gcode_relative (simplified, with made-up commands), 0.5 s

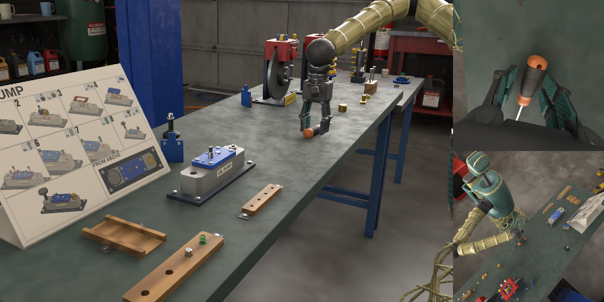R 566 -250 30, -1 2 -100, 97 -22 -1, 52. Camera 326 1094 453, 35 -87 -36, -93 -38 0

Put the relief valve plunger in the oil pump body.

G91 G1 X1.8 Y23.9 Z39.6 A0.9 B-0.8 C-0.5 S25.9
